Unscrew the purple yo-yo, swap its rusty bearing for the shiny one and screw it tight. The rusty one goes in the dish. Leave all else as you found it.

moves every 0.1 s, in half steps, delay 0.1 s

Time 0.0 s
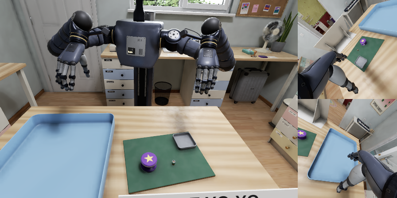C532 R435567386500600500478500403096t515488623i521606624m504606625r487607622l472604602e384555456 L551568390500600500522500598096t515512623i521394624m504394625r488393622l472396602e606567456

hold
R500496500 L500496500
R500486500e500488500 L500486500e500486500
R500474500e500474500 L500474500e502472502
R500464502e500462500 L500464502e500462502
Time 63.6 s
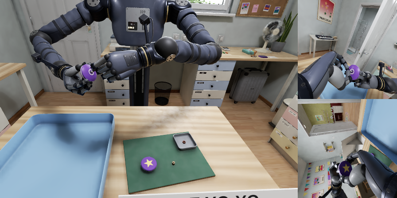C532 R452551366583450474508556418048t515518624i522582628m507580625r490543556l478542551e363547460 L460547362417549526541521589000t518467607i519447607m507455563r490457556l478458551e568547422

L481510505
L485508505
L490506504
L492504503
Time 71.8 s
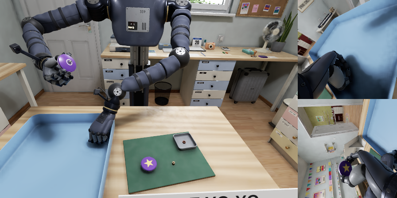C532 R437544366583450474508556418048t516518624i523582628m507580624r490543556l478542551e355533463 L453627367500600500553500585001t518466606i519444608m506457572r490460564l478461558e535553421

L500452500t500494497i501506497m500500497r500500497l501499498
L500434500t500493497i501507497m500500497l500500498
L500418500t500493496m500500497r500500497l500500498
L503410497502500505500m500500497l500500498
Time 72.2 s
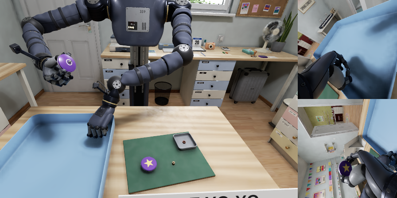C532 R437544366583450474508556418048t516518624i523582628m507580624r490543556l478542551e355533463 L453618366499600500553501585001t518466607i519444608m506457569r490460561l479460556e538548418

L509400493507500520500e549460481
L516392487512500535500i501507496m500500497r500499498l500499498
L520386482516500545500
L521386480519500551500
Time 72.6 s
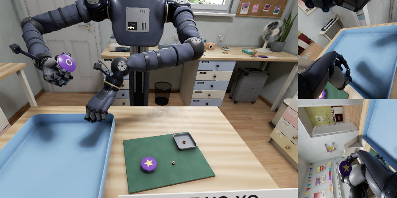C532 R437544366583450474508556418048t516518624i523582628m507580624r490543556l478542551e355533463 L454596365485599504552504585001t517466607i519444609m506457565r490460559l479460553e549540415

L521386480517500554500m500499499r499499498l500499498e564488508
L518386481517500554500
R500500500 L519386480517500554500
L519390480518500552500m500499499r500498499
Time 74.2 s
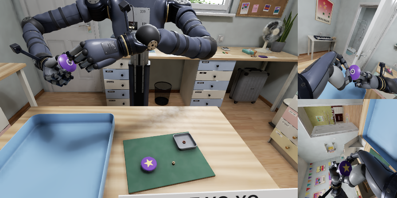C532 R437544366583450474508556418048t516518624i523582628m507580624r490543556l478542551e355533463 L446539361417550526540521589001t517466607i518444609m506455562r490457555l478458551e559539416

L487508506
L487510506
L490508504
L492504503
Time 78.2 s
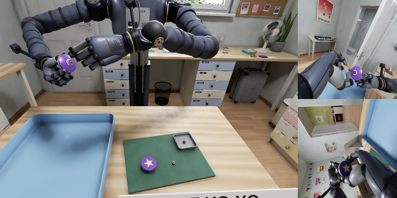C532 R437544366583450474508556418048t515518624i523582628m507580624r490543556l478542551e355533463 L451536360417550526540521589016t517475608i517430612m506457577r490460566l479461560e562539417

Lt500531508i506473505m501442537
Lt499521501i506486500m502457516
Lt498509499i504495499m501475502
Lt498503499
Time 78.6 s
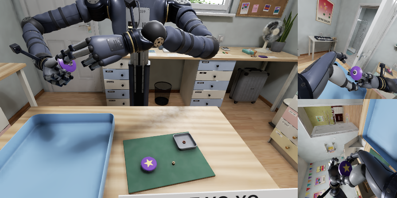C532 R437544366583450474508556418048t515518624i523582628m507580624r490543556l478542551e355533463 L451536360417550526540521589094t517509624i522396625m506404626r490460566l479461560e562539417

Lm500494500
Rt502533490 L510506496500500496500t499498500i500504501m500502500
L529516488497500490500t499496501m500504500
L551530480495498481500e530482501
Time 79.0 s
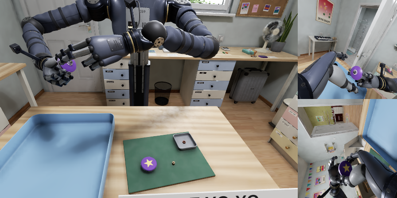C532 R437544366583450474508556418048t515518624i523582628m507580624r490543556l478542551e355533463 L451537360418551526541521589096t515511623i524395624m506395625r490460566l479461560e562539417

L572544471492496471500
L584554467492496467500
L582564466491496462500
L575574468490494460500
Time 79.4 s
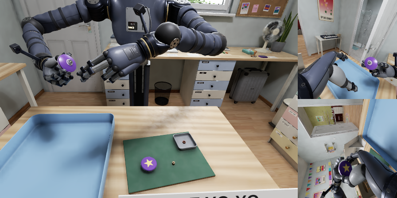C532 R437544366583450474508556418048t515518624i523582628m507580624r490543556l478542551e355533463 L467547353429567521542517589094t515508624i524399625m506398625r490460566l479461560e569535418

L567580469490494460500
L559588470490494460500e507488499
L557592471491494458500
L554594472489496457500
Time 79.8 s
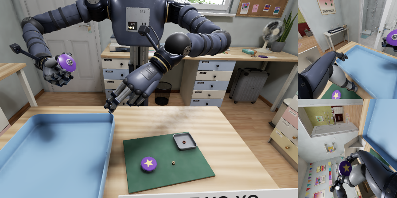C532 R437544366583450474508556418048t515518624i523582628m507580624r490543556l478542551e355534463 L483566346452587513543510590094t515508624i524399625m506398625r490460566l479461560e573533418

L554594474489496457500
L554596474490494460500
L552594473490494460500
L541592478492496467500e472514495
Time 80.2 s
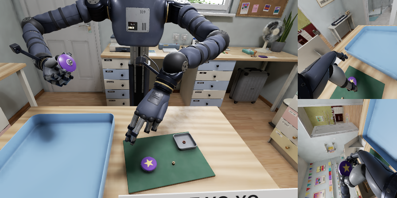C532 R437544366583450474508556418048t515518624i523582628m507580624r490543556l478542551e355534463 L496587340482598505541503591094t515508624i524399625m506398625r490460566l479461560e570534418

L525584486494498478500e473520498
L513572494496498490500e478526502
L504554500
L500534500
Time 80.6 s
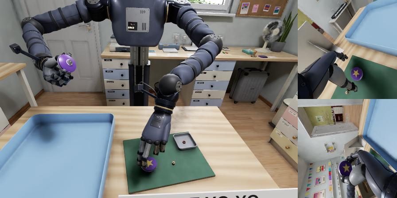C532 R437544366583450474508556418048t515518624i523582628m507580624r490543556l478542551e355534463 L504606336499600500540500592094t515508624i524399625m506398625r490460566l479461560e565538417

L500514500
hold
hold
hold
hold
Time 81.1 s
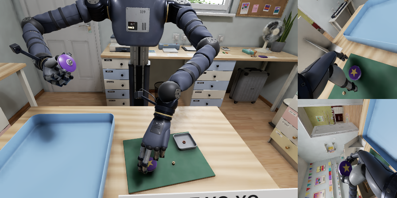C532 R437544366583450474508556418048t515518624i523582628m507580624r490543556l478542551e355533463 L504610336499600500539500592094t515508624i524399625m506398625r490460566l479461560e563541418

L500516500t500494500i500506500m500505500
L499532502
L497538501t500495500i500505500m500505500
L498536499t500495500i500505500m500505500
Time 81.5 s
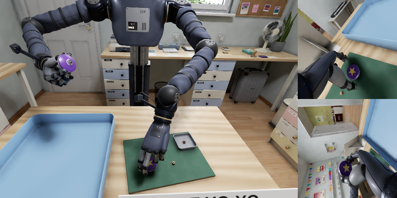C532 R437544366583450474508556418048t515518624i523582628m507580624r490543556l478542551e355533463 L503615336499600500539500592084t515502624i523405625m506403625r490460566l479461560e562542418

L500532500t500494500i500505500m500505500
L500522500i500505500m500505500
L500510500t500495500i500505500m500505500
Lt500495500i500505500m500505500
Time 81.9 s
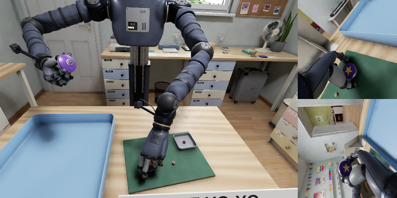C532 R437544366583450474508556418048t515518624i523582628m507580624r490543556l478542551e355533463 L503621336499600500539500592072t515497624i523410625m506408625r490460566l479461560e558546419

Lt500495500i500505500m500505500
Lt500495500i500505500m500505500
L502500501t500495500i500505500m500505500
Lt500495500i500505500m500505500
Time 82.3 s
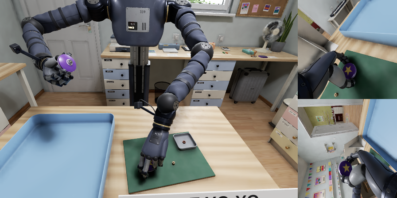C532 R437544366583450474508556418048t515518624i523582628m507580624r490543556l478542551e355533463 L503621336499600500539500592060t515491624i523417625m506415625r490460566l479461560e558546419

Lt500496500i500505500m500505500
Lt500496500i500505500m500505500
Lt500496500i500505500m501505500
Lt500501500i500499500m501505500
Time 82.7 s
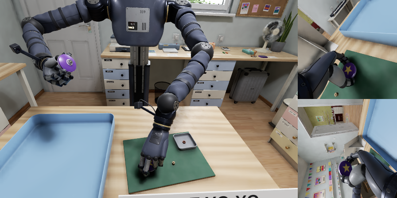C532 R437544366583450474508556418048t515518624i523582628m507580624r490543556l478542551e355533463 L503621336499600500539500592051t515487624i524422625m506421625r490460566l479461560e558546419

Lt501500500i500501500m501500500
Lt501485498i500507499m500506498r500500499l500499499
Lt502470495i499514498m499512497r500500497l501500497
Lt503461489i498519496m499517494
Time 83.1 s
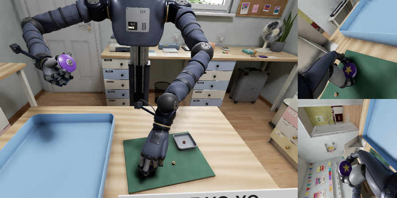C532 R437544366583450474508556418048t515518624i523582628m507580624r490543556l478542551e355533463 L503621336499600500539500592049t515486624i524422625m507423625r490460565l479461559e558546419

Lt503463490m499517495r500500497l501500497
Lt503463489i498521495m499519494r500500497l501500497
R502498501 L500496500
R509498504 L500476500r500500497l500500498
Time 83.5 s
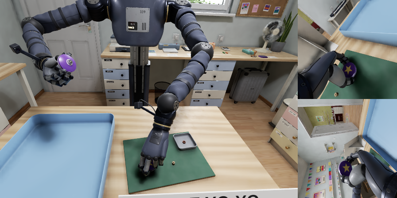C532 R437544366583450474508556418048t515518624i523582628m507580624r490543556l478542551e355533463 L503621336499600500539500592047t515484624i524422625m505423625r490460561l479461555e558546419

R518498509 L501452503502498501500r500500497l500500498
R528498516 L504430512510486502500e530462490
R537496519 L504412521517474505500t503463489i498521496r500499498l500499498e532454489
R545496522t502533490 L506406533526462510500e535456494
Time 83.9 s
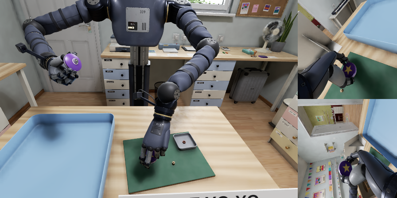C532 R442543368583450474508556418048t515518624i523582628m507580624r490543556l478542551e356536464 L504609338498600505533496594047t515485624i524423625m505423625r490460558l479461553e563541418

R552496525 L510408540533454513500e530458495
R557494525 L511410541536452512500r499499499l500499499e525458497
R559494526 L511410543536452512500e519458495
R560496528 L511408543536452512500
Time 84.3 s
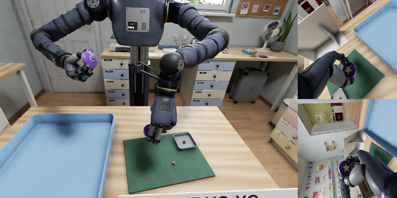C532 R455542374583451474508556418048t516518624i523582628m507580624r490543556l478542551e362552467 L505587348481594527496472596047t515485624i524423625m505423625r490459557l478459551e571530417

R557496529 L513408544536450512500r500499499l500499499
R555494529 L512410546535450514500
R556494527 L512410546535452514500
R559494526 L512410546538452513500
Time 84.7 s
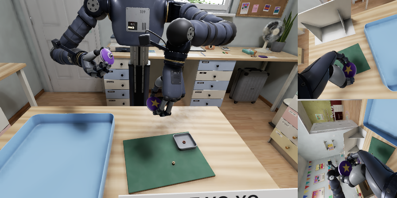C532 R466541380583451474508556418048t516518624i523582628m507580624r490543556l478542551e375569472 L507569357462585537470451582047t515485624i524422625m505423625r490458556l478458551e575524417

R557494525 L512410546538452513500
R554494526 L511412548535452514500e523468507
R550496525 L511410548535452514500
R543496522 L511410548536452512500
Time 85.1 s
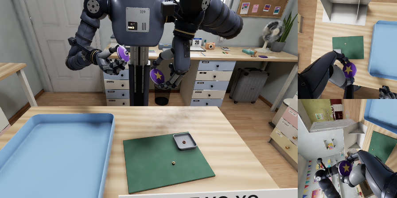C532 R478540385583450474508556418048t516518624i523582628m507580624r490543556l478542551e391581476 L509549368439569539451429551047t515485624i524422625m505423625r490458556l478458550e579518418

R532496517 L510412549536452512500e527466513
R523498512 L507416548535454514500e534460518
R516498509 L502428544532458513500e526472515
L489462532520474508500e511492504
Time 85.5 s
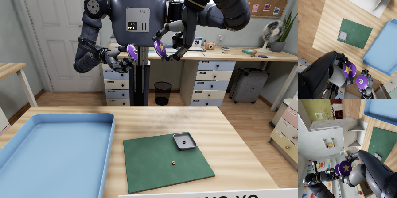C532 R485540388583450474508556418048t516518624i523582628m507580624r490543556l478542551e400586478 L510530378421553529448416512047t515485624i524422625m505423625r490458556l478458550e586511422

L477496519e498502499
L480506507504498501500
hold
hold
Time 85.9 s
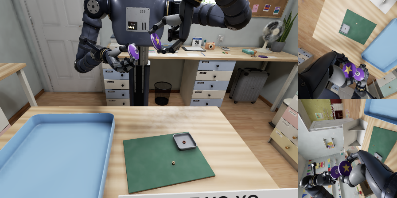C532 R485540389583450474508556418048t516518624i523582628m507580624r490543556l478542551e401586479 L506527381417550526449414502047t515485624i524422625m505423625r490458556l478458550e587510422

hold
hold
Lt502463489m501518495r500499500
L498500499
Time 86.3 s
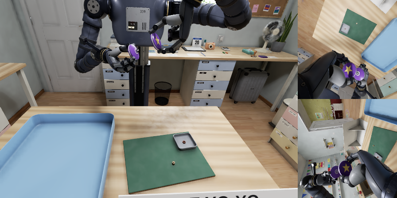C532 R486540389583450474508556418048t516518624i523582628m507580624r490543556l478542551e401586479 L507527381417549526449414502047t515485624i524422625m505423625r490458556l478458550e587510422

hold
L497502501
L485508505
L472516510
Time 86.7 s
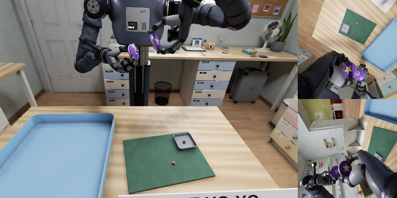C532 R486540389583450474508556418048t516518624i523582628m507580624r490543556l478542551e401586479 L506528381417549526449414502047t513484624i524423625m507423625r490457556l478458550e587510422

R500500500 L462522513
L459524511
L468520509
L477514508
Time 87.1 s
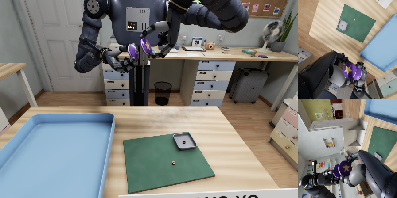C532 R486540389583450474508556418048t516518624i523582628m507580624r490543556l478542551e401586479 L498533384417550526449414502047t513484624i524423625m507423625r490457556l478458550e584512420

L484508507
R500500500503498499500 L490506504497502501500t505463489
R500498500522488494500 L492504503485508505500
R500498500542474487500 L497502501473516509500
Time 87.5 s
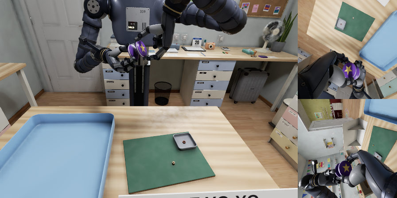C532 R486540389583450474510559420048t516518624i523582628m507580624r490543556l478542551e401586478 L495535385417550526450414505047t514484624i524423625m507423625r490457556l478458550e582514419

R500498500562462480500 L499500502461524512500
R500498500577454475500t500533489 L499500502451530515500
R500498500583450475500 L499500502448532518500
R501498498583448475500 L501500503448532518500
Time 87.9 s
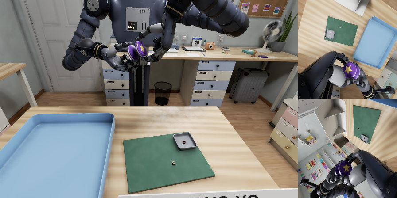C532 R485540389582450473540584464048t516518624i523582628m507580624r490543556l478542551e391579467 L495535385417550526463417541047t515484624i524422626m507423625r490457556l478458550e588517423

R501498498583448475500 L502500501446530517500
R501500498583448475500e526492452 L500500500446530517500e538522535
R501500498584448473500 L500498500448532518500
R503500499584450473500 L500500500448532516500
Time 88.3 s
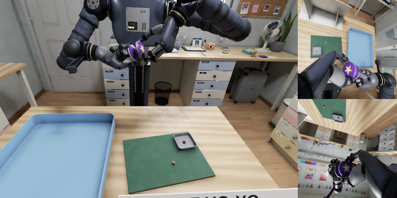C532 R485539388583451474556574537048t516518623i523582628m507580624r490543556l478542551e391573456 L495535385417550526487438578047t515484624i524422626m507423625r490457556l478458550e596522431

R503500499582450473500 L500500500448530516500
R503502499582448473500 L500500500448530518500
R503502499584448473500 L500502500448530518500
R503502499584450473500 L500500500448532518500
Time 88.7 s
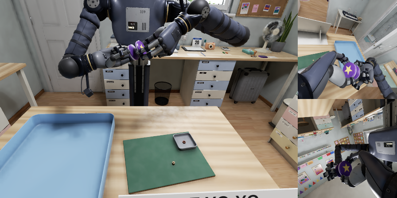C532 R485539387583450474541521589048t516518623i523582628m507580624r490543556l478542551e399573448 L495535385417550526514474596047t515485624i524423626m507423625r490457556l478458550e602530438

R504502500582450473500 L500500500448532518500
R504504500582450473500 L501502498448532518500
R504504501584450473500 L501502498448532516500
R504502501584450473500 L500502500447532515500
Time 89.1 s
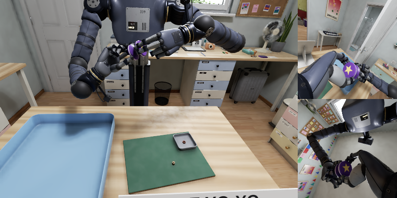C532 R485540387583451474502456590048t516518623i523582628m507580625r490543556l478542551e409575445 L495535385417549526538516591047t516485624i524423626m507423625r490457556l478458550e603538444

R501502503582450473500 L500500500446532517500
R501502503582450473500 L503500499448532518500
R501502503584450473500 L503498497448532518500
R500502504584452473500 L503496497446532517500
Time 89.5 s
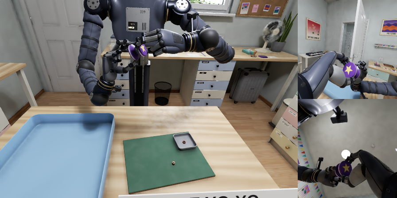C532 R486540387583451475463416540048t516518623i523582628m507580625r490543556l478542551e416581452 L495535385417550526553554565047t516485624i524422626m507423625r490457556l478458550e595552445

R498502506584452473500 L505496498446532517500
R498502506584452473500 L507496499446532517500
R496500505584452473500 L507494499446534517500e448506464
R494502504581452474500 L507492499448532516500
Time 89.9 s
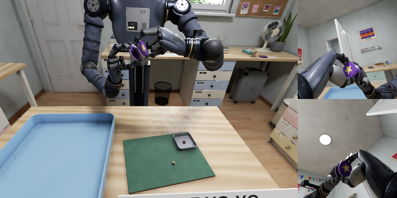C532 R487540388583451474445424467048t515518623i523582628m507580625r490543556l478542551e415587466 L496534384417549525555580524047t516484624i524422626m507423626r490457556l478458550e582561441

R494502504569460478500 L507494499456528513500
R494502504554470483500 L505494498466522510500
R494502504530484490500 L507494499481512505500
hold
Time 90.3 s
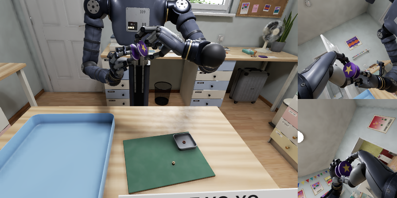C532 R487540388583450475452459422048t514518623i523582628m507580625r490543556l478542551e412590478 L495534384417549526547587488047t516484624i524422626m507423626r490457556l478458550e572560434

hold
hold
L504496501t501471493i498516497m499514496
R492504503497504503500t503533490 L501496503501500496500t500490499i499506499m500505499
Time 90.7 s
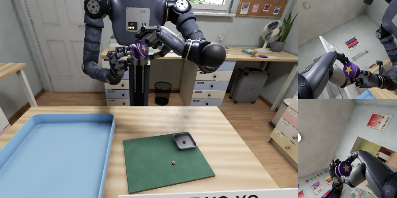C532 R487540388583450475452460422048t514518623i523582628m507580625r490543556l478542551e412590478 L496534384416549525547587488047t516485624i524422626m507423626r490457556l478458550e572560434

R493504501494504504500 L501498503503500497500t500501500i500499500m500499500
R496502500494504504500 L501498503505498498500t500502500i500498500m501498500
R497502501490506504500 L499498502508496497500t501502500i500497500m500497500
R497500501483512506500 L499500504511494494500t501503500i500496500m500496500
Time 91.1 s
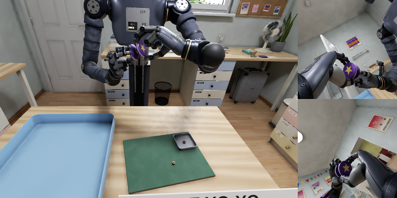C532 R486540388583450475451456425048t516518623i523582628m507580625r490543556l478542551e412590478 L495534384417549526548587492052t515487625i524420626m507421626r490457556l478458550e573561434

R500500500468520511500 L499502504523488492500t501510500i500491500m500491500r500501502l500501503
R501500498453530516500 L499500502537480489500t500507500i500494500m500493500r500502506
R501498498434540521500 L500500500552470484500t499504500r500501504l501502506e556494533
R501498498419548526500 L500500500560462479500t499499500r500501503l500501503
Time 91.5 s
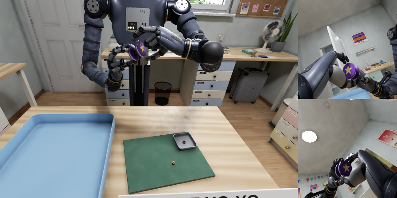C532 R486541388583450474444433451048t516518623i523582628m507580625r490543556l478542551e413589474 L495534385417549526554582517067t516495625i524413626m507413626r490459560l478459553e577562438

R501500498413552528500 L502500501565460479500r500500502
R501500498411552529500 L499500502566460479500l500500502
R499498497413550528500 L499500502564460480500r500500502
R499496497416550527500 L499498502564462480500r500500502e568406503
